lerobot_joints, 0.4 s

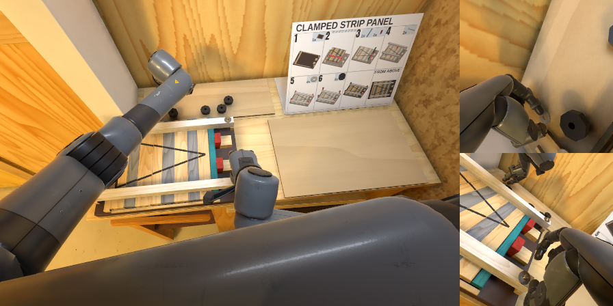R joints -4 40 -67 136 -25 -89 78, 322 -78 105, 0 1 -100, 99 -13 0, 19, tips 17 22 108, 26 71 109, 6 43 74, -13 40 66. L joints 52 6 -48 38 16 -64 17, 692 117 34, -15 48 -86, -91 26 31, 4, tips 17 -32 123, 25 -62 125, 6 -44 75, -13 -41 67. Torso joints 834. Base. Head -12 63. Camera 111 -13 679, 44 -9 -89, -21 -98 0
{"right_j1.pos": -4.4, "right_j2.pos": 39.7, "right_j3.pos": -66.5, "right_j4.pos": 136.3, "right_j5.pos": -25.4, "right_j6.pos": -89.2, "right_j7.pos": 77.6, "right_grip.pos": 20, "right_thumb_x.pos": 17.1, "right_thumb_y.pos": 21.8, "right_thumb_z.pos": 107.7, "right_index_x.pos": 26.2, "right_index_y.pos": 71.3, "right_index_z.pos": 109.2, "right_middle_x.pos": 5.6, "right_middle_y.pos": 43.3, "right_middle_z.pos": 74.4, "right_ring_x.pos": -13.1, "right_ring_y.pos": 40.2, "right_ring_z.pos": 66.3, "left_j1.pos": 52.1, "left_j2.pos": 6.0, "left_j3.pos": -47.8, "left_j4.pos": 38.3, "left_j5.pos": 15.7, "left_j6.pos": -63.6, "left_j7.pos": 17.4, "left_grip.pos": 4, "left_thumb_x.pos": 17.0, "left_thumb_y.pos": -31.9, "left_thumb_z.pos": 123.2, "left_index_x.pos": 24.8, "left_index_y.pos": -61.6, "left_index_z.pos": 124.8, "left_middle_x.pos": 5.6, "left_middle_y.pos": -43.9, "left_middle_z.pos": 75.0, "left_ring_x.pos": -13.1, "left_ring_y.pos": -40.6, "left_ring_z.pos": 66.6, "t1.pos": 834.2, "forward.pos": 0.0, "left.pos": 0.0, "turn_left.pos": 0.0, "pan.pos": -12.0, "tilt.pos": 63.2}

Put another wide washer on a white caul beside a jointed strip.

{"right_j1.pos": -4.4, "right_j2.pos": 39.7, "right_j3.pos": -66.4, "right_j4.pos": 136.3, "right_j5.pos": -25.3, "right_j6.pos": -89.2, "right_j7.pos": 77.6, "right_grip.pos": 20, "right_thumb_x.pos": 17.2, "right_thumb_y.pos": 21.8, "right_thumb_z.pos": 107.7, "right_index_x.pos": 25.7, "right_index_y.pos": 70.6, "right_index_z.pos": 109.1, "right_middle_x.pos": 5.6, "right_middle_y.pos": 43.7, "right_middle_z.pos": 74.1, "right_ring_x.pos": -13.2, "right_ring_y.pos": 40.2, "right_ring_z.pos": 66.3, "left_j1.pos": 52.5, "left_j2.pos": 4.9, "left_j3.pos": -48.2, "left_j4.pos": 37.0, "left_j5.pos": 15.8, "left_j6.pos": -63.3, "left_j7.pos": 17.9, "left_grip.pos": 7, "left_thumb_x.pos": 17.1, "left_thumb_y.pos": -31.8, "left_thumb_z.pos": 123.2, "left_index_x.pos": 24.9, "left_index_y.pos": -66.0, "left_index_z.pos": 125.9, "left_middle_x.pos": 5.6, "left_middle_y.pos": -43.9, "left_middle_z.pos": 75.5, "left_ring_x.pos": -13.2, "left_ring_y.pos": -40.6, "left_ring_z.pos": 67.3, "t1.pos": 834.0, "forward.pos": 0.0, "left.pos": 0.0, "turn_left.pos": 0.0, "pan.pos": -12.1, "tilt.pos": 63.0}
